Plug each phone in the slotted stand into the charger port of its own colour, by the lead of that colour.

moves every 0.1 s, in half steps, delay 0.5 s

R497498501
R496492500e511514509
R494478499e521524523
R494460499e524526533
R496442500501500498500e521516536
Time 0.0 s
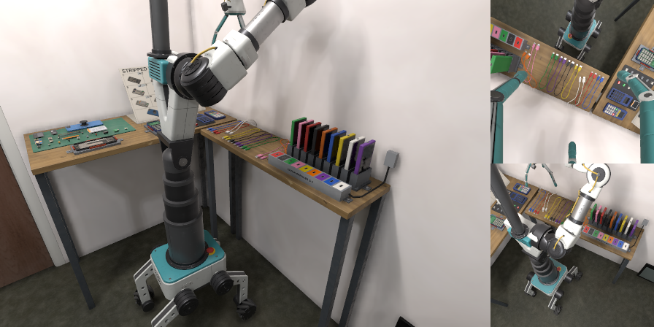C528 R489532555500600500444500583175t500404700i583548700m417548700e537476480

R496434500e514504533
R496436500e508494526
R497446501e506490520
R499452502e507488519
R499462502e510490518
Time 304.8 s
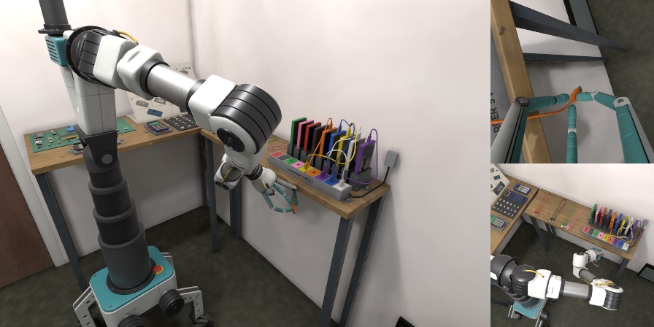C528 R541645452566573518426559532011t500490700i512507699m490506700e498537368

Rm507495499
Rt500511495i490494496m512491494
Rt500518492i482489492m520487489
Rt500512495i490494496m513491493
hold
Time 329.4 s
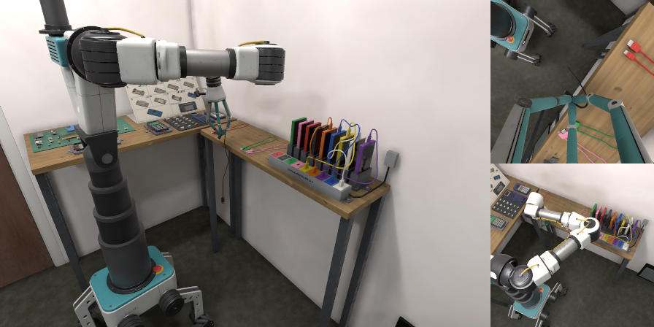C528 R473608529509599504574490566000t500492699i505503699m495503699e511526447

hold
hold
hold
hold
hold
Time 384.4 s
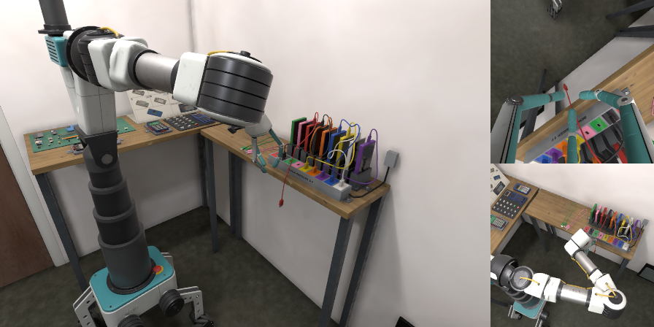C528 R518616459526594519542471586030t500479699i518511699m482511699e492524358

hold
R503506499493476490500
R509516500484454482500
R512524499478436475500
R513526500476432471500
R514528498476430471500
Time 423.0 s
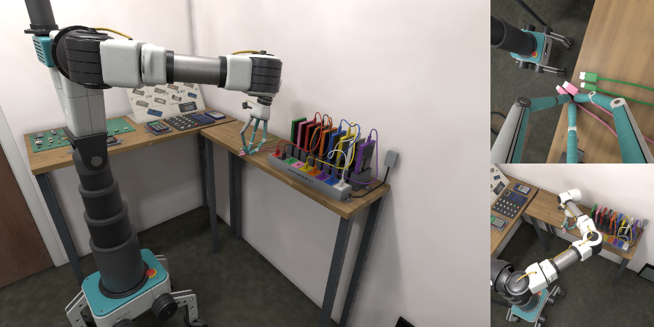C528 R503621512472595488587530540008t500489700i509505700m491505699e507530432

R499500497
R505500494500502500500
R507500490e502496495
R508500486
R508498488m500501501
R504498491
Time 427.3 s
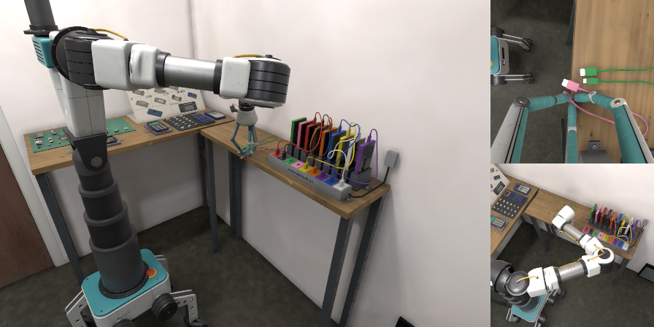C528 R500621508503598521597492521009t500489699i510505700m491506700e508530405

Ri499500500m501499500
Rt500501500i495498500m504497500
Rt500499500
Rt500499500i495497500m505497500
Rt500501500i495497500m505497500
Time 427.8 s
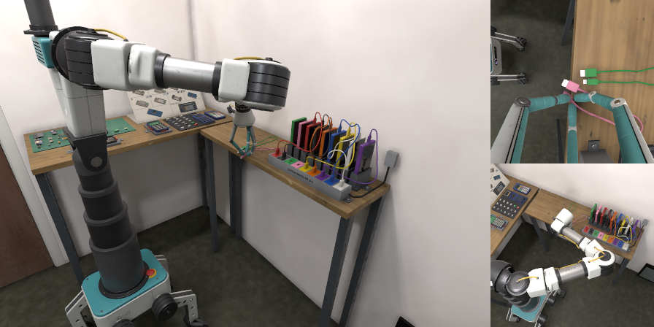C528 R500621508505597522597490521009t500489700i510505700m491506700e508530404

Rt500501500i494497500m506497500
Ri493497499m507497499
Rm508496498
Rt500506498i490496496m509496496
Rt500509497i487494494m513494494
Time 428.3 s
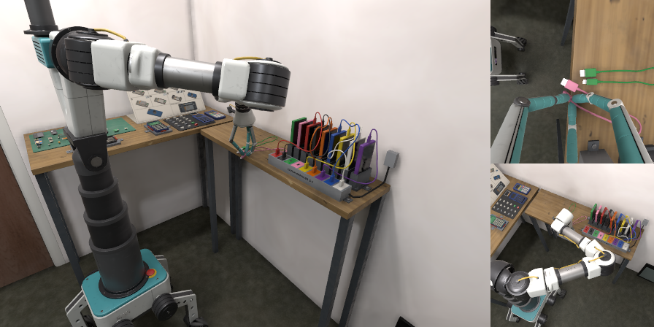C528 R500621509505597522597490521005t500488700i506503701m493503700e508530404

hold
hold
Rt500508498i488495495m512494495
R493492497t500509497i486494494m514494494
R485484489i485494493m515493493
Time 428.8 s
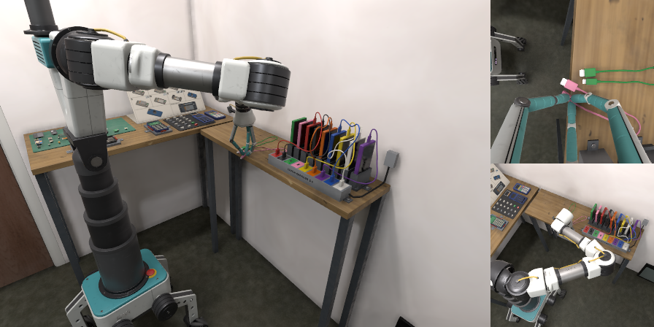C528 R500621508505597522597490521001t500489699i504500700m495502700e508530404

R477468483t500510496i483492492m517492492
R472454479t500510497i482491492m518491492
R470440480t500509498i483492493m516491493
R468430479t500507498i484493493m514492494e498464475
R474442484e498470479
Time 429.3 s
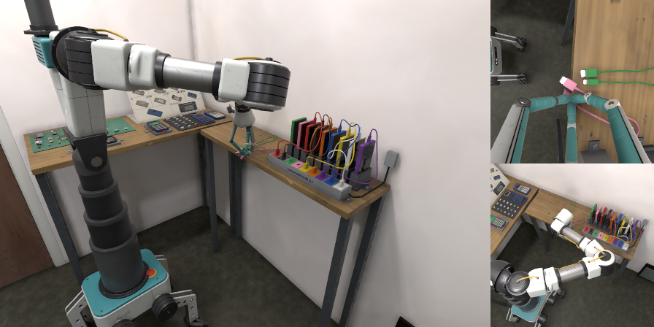C528 R499621508505597522597490521000t500492698i504501700m495502700e508530403

R483462488
hold
hold
R497498501
hold
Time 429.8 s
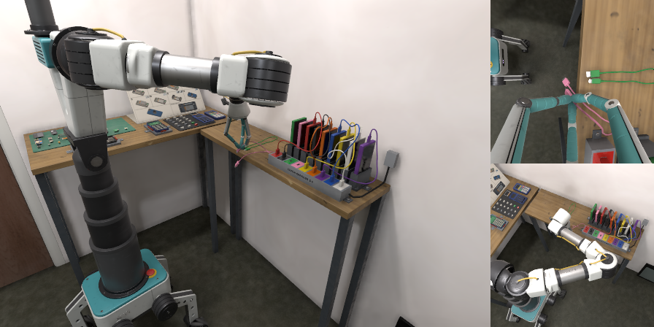C528 R494609504505597523597490521000t500492698i505500701m496502700e507525399

hold
hold
hold
R497500501
hold
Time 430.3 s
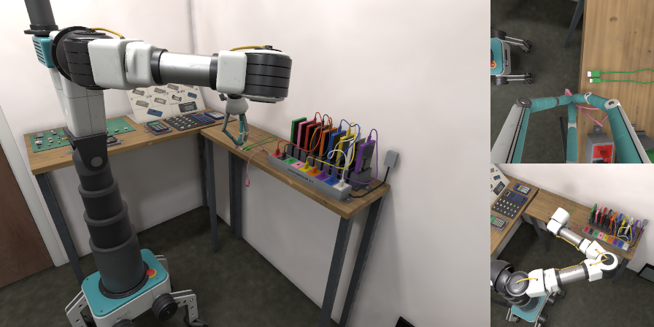C528 R493608503505597522597490521000t500492698i505500701m496502700e507524398

hold
hold
hold
hold
hold
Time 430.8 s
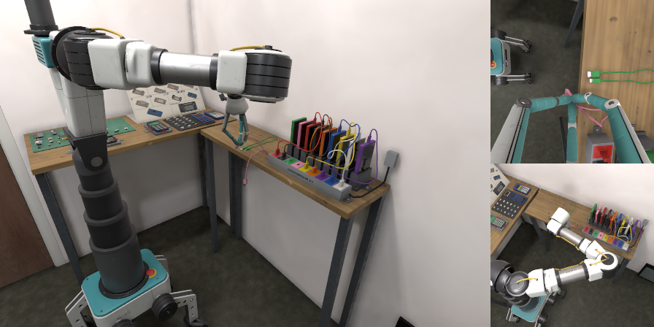C528 R493608503505597522597490521000t500492698i505500701m496502700e507524398

hold
hold
hold
R491474491495488498500
R485452484488478497500
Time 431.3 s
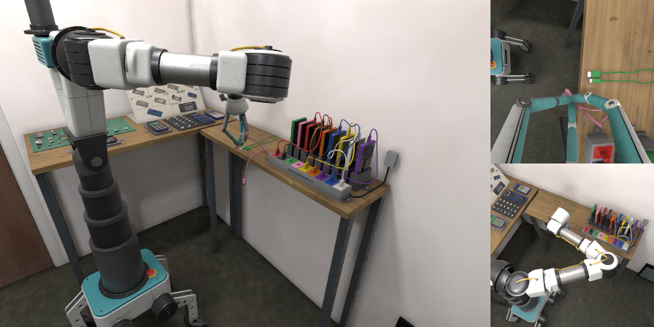C528 R493608503505597522597490521000t500492698i505500701m496502700e507524398

R479430477483468494500
R478424475478464495500
R484422473477462494500
R492424470476460496500
R504426462481458498500
R518428455486454502500e491460467
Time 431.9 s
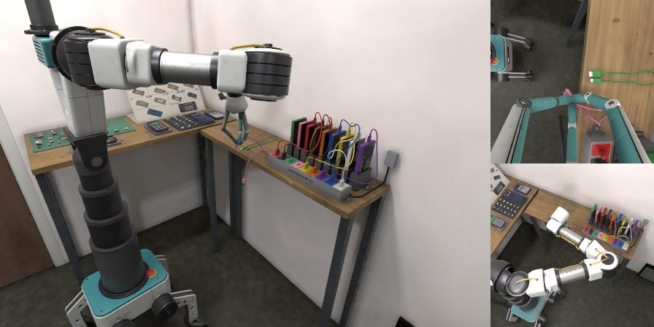C528 R492604501505598519595490528000t500492698i505500701m496502700e508521399

R534432450489452504500
R547436445493452506500
R554440443493452506500t500508497i482492492m515491493
R559442443492452507500t500510496i480491490m518490491
R560444446492452507500t500512495i477489489m521488490
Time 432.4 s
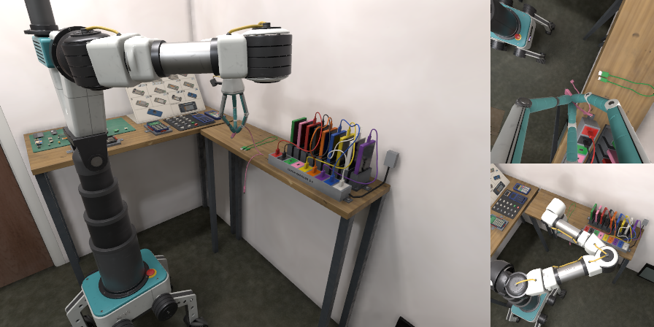C528 R491589494505600506583493555000t500492698i505500701m496502700e507512400

R561446449494452508500t500514494i475488487m523487488
R563450458495450506500t500516494i472486486m525485487
R564454470496452505500t500514495i475488487m523487488
R562460484506456501500t500507498i482492492m515491493
R559468496520464496500t500506499i484493493m514492494e488502464
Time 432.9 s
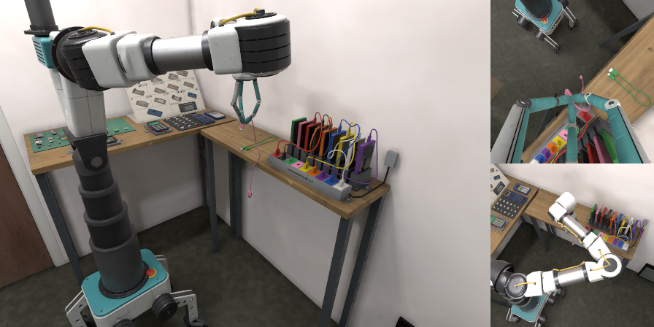C528 R501576482499600501559500581000t500493698i505500701m496502700e505508389

R558474507532468493500
R559478516537472491500
R561484526540472490500
R561490534542474490500
R562494537542474490500
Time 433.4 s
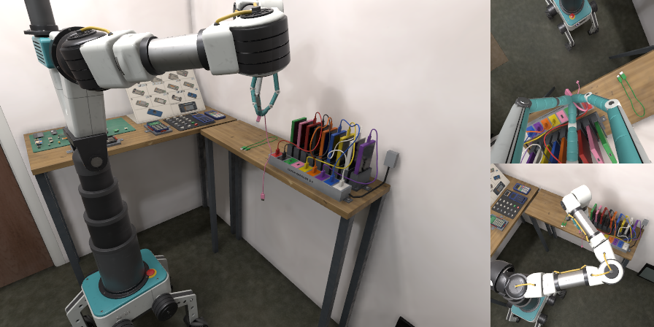C528 R515567475495600500529502596000t500493698i505501701m496502700e503508385

R564494538542474490500
R564496538536476492500
R563498540532478493500
R563500540525480494500
R561504539520482496500e513504530
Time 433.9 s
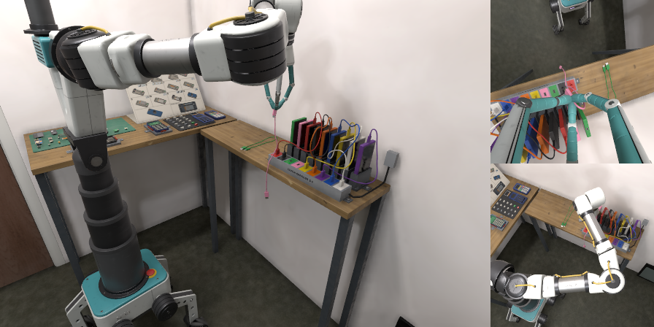C528 R528564481498597526508474596000t500493698i505500701m496502700e500511376

R563504540517482497500e518504539
R564506538515484496500e518502543
R562508537515484496500
R559510535515486496500
R545518527512488497500
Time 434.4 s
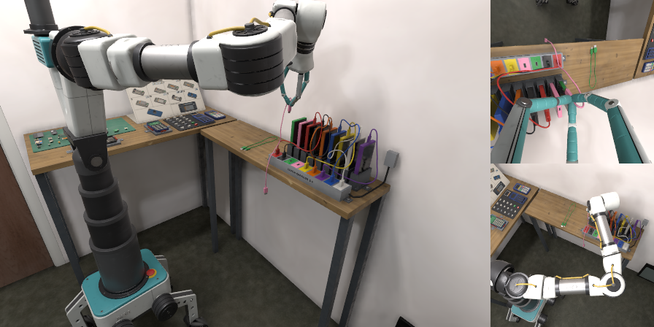C528 R542563491496588547491453588000t500493698i505500701m496502700e501514378

R531528519508492497500
R513536510
R503538503
R497528501501500498500
hold
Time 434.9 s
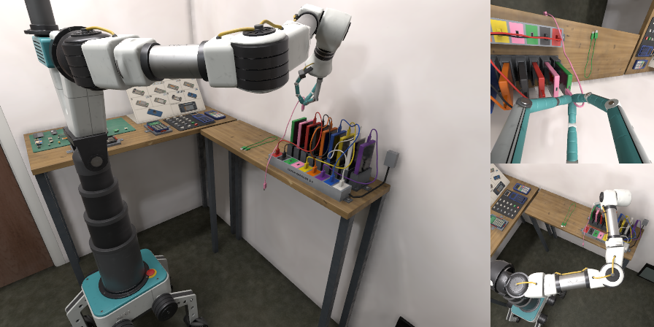C528 R555565499491583556480444580000t500493699i505500701m496502700e505515387

hold
hold
R496498500
Rt500508497i482492492m515492493
Rm516491493
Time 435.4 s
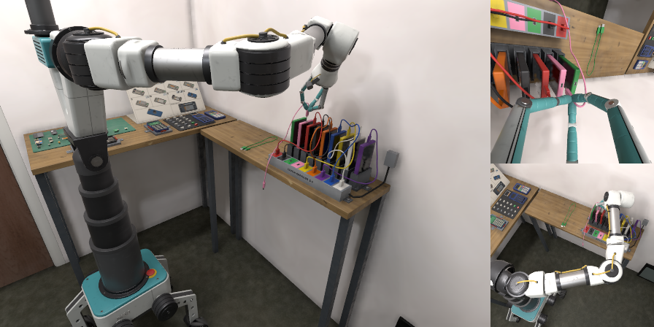C528 R558572501490581558477442578000t500493699i505500701m496502700e505518388

Rt500509497i481492492
Ri481492491m517491492
R496496498i480491491m517490492
Rt500510496
Ri479491490m518490491
R496496500t500511496i479490490
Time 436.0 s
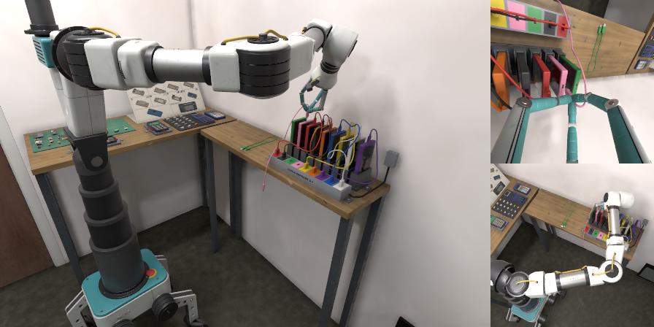C528 R558573501491581558477442578000t500493698i505500701m496502700e505518388

Rm519489491
Ri478490490
hold
hold
hold
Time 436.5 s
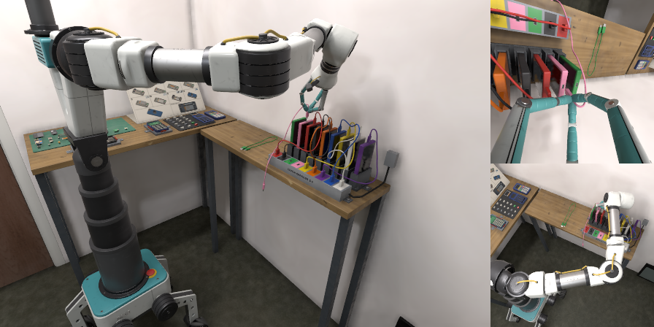C528 R558572501491581558477442578000t500493698i505501701m496502700e505518388

hold
hold
hold
Rt500511496i477490489m520489490
Rt500512496i477489489m520488490
Ri476489488
Rm521488489
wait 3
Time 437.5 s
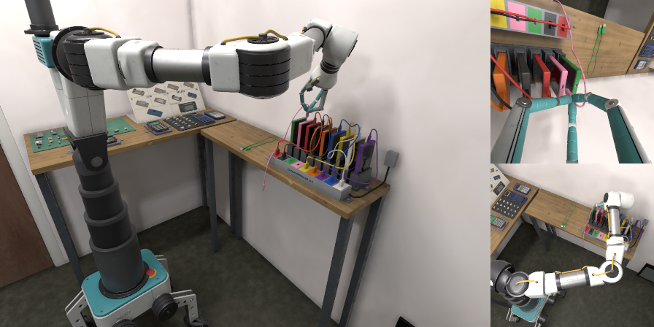C528 R558572501491581558477442578000t500493698i505501701m496502700e505518388

hold
hold
hold
hold
hold
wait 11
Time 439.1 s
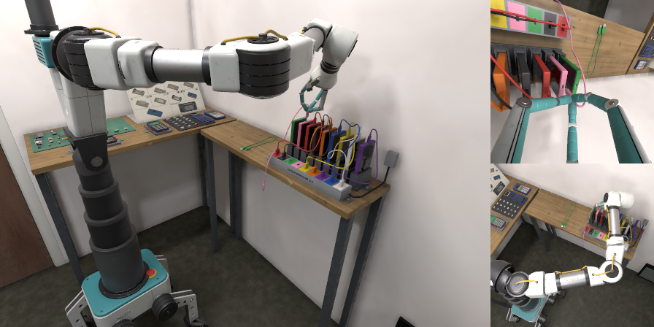C528 R558572501491581558477442578000t500493698i506501701m496502700e505518388

Rt500513495i475488488
Rm522487489
Ri474488487m522487488
Rm523487488
hold
R497502503498500499500
R496508505497502497500
R496512505496502494500
R495512502
R496510500499502497500
R496510500
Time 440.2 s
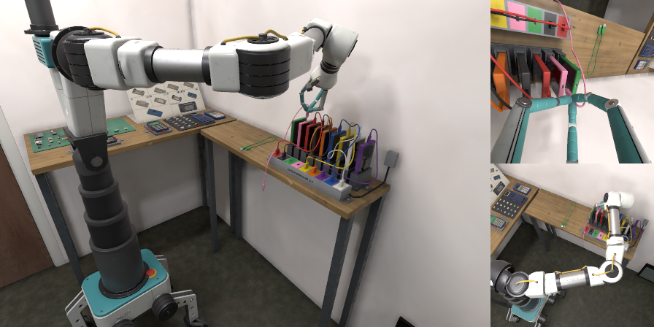C528 R558572501491581558477442578000t500493698i506501701m497502700e505518388

hold
R497504501t500514494i473487486m524486487
Rt500516494i470485485m526484486
Ri469484484m527483485
Rt500516494
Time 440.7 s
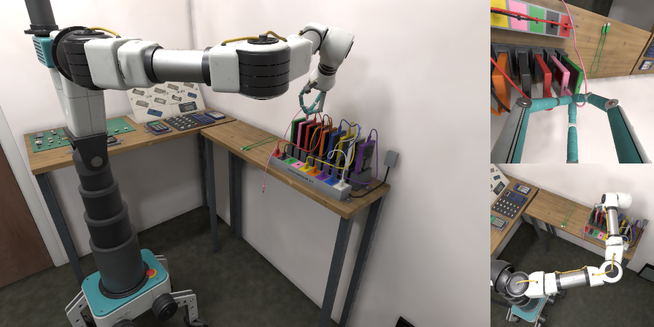C528 R558575501493582556477444579000t500494698i506501701m497502700e505519388

hold
hold
hold
hold
hold
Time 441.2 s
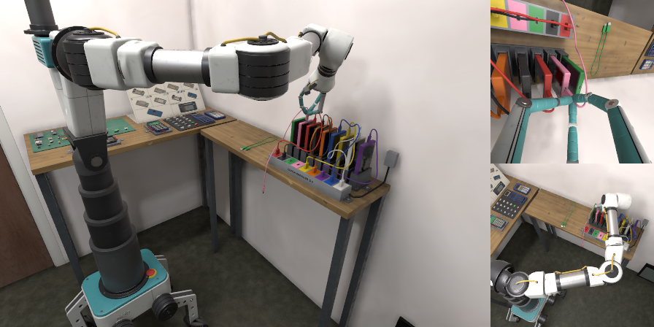C528 R558576501493582557477444579000t500494697i505501701m497503700e505519388

hold
hold
hold
hold
hold
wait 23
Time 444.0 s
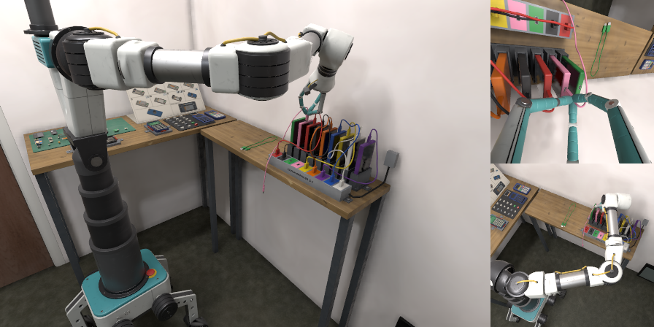C528 R558576501493582557477444579000t500494697i505501701m497503700e505519388

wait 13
R496506498
R497510497
R497514497
R497518497
R497522497
R498524495
hold
R499522497
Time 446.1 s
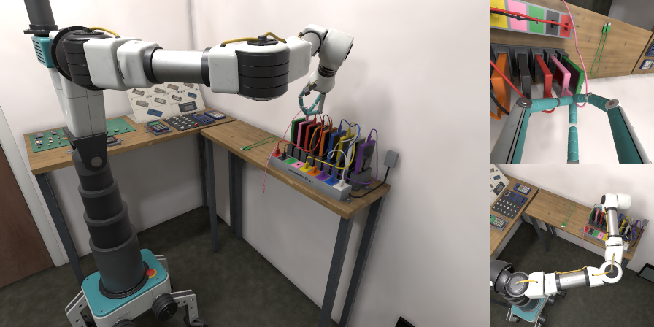C528 R558576501494582557477443579000t500495697i505502701m497504700e505519388

hold
hold
R498520499
R499522497
hold
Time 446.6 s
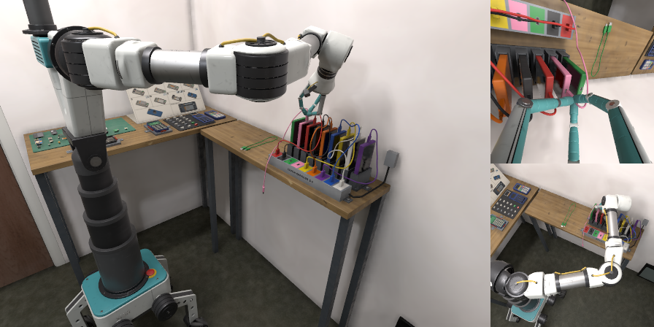C528 R558577501494582557477443579000t500497697i505503701m498505700e505520387

hold
hold
R501524498496500500500
R502528496
hold
R499524497
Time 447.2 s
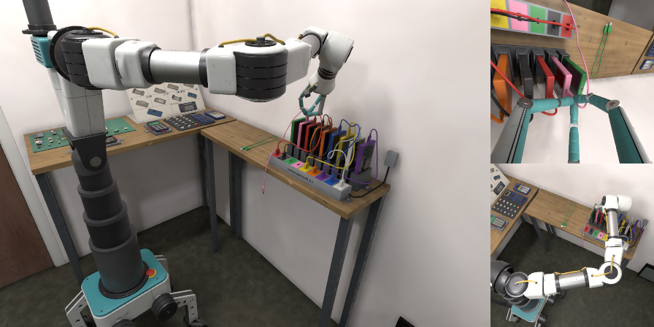C528 R558577500494582558477443579000t500497696i505504701m498506700e505520387

hold
hold
R499512502e502494505
R498500504
R498492505
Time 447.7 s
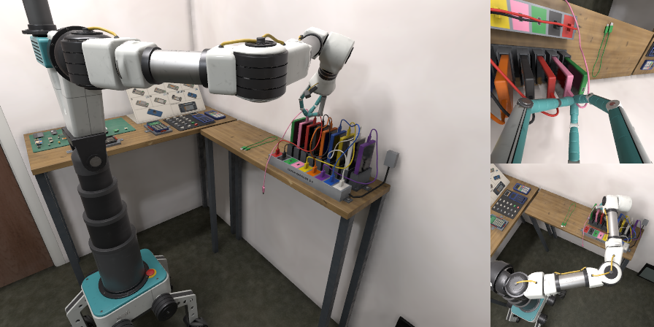C528 R559578500494582557477443579000t500497696i505504701m498506700e505520388

R497488507
R498488505
Rt500512495i473485486m523484487
R495490502t500506498i481490491m515489492
Ri482491492m514490493
Rt500508497i479490490m516489491
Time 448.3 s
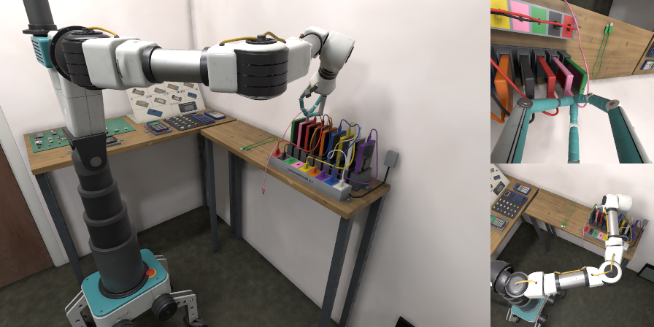C528 R559577500493582556477444580000t500496697i505502701m498505700e505519388

Rt500511497i477489489m519487490
Rt500513495i474488487m521486488
Rt500515494i472486485m524485486
R496498498t500517493i469485483m526483484
R496502498m526483485
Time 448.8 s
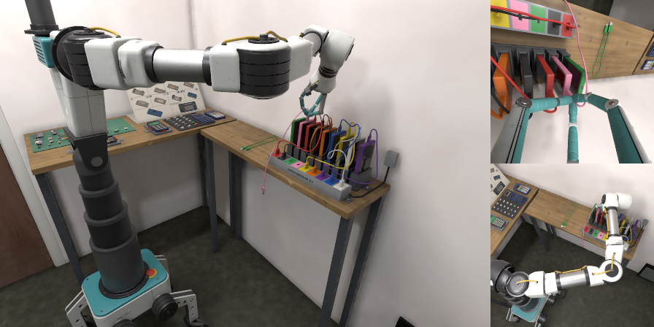C528 R559576501493583556477444580000t500494697i506501701m497503700e505518388

R497506497
R497508497
R497510497t500513495i473486486m522485487
R497514497t500511496i475488488m520486489
R499518497t500513495i473486486m522485487
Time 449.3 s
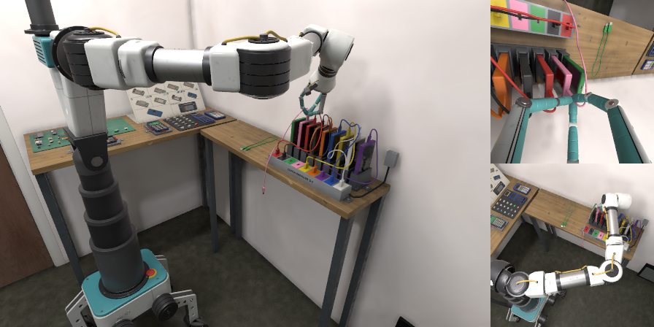C528 R559576501494583556477444580000t500494697i506501701m498503700e505518388

R499522497t500515494i471485484m525483485
R500526496t500515494i469484484m526482485
R500530496
R500530496
hold
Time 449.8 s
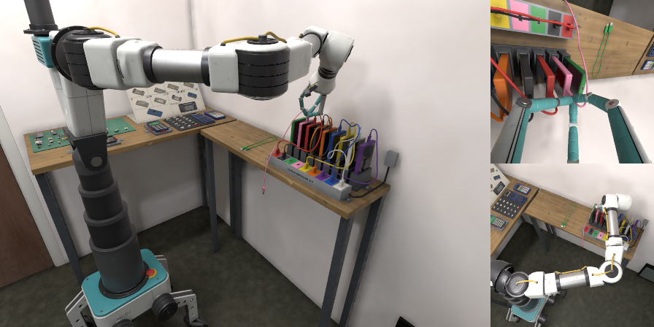C528 R559577501494582557477444579000t500495697i505502701m498504700e505519388

hold
hold
R497514501
R498498504
R498492505
